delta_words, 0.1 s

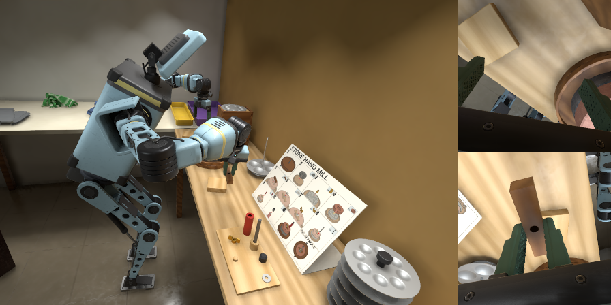R 55 502 820, -4 98 21, -99 -1 -15, 21. L -118 511 1451, 0 100 0, 74 0 -67, 110. Base. Camera 1476, 5 45 89, 99 -11 0

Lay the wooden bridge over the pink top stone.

R left 17 up 4 away 62 ccw 1 close 21 L right 0 B500500500
